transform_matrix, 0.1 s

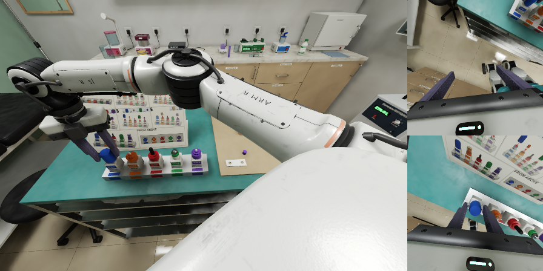R 546 57 108, 0 0 -100, -25 -97 0, 47. L 330 310 250, 0 0 -100, 0 -100 0, 128. Base. Head -36 46. Camera 135 -47 481, 56 -41 -72, -59 -81 0
right matrix: 0.968 -0.251 0.002 0.546 -0.251 -0.968 0.000 0.057 0.002 -0.001 -1.000 0.108; gripper: 0.047
left matrix: 1.000 0.001 0.000 0.330 0.001 -1.000 -0.001 0.310 0.000 0.001 -1.000 0.250; gripper: 0.128
base: 0.000 0.000 0.000
head: -0.627 0.803

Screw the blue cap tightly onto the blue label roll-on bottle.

right matrix: 0.967 -0.253 0.002 0.546 -0.253 -0.967 0.000 0.057 0.002 -0.001 -1.000 0.108; gripper: 0.031
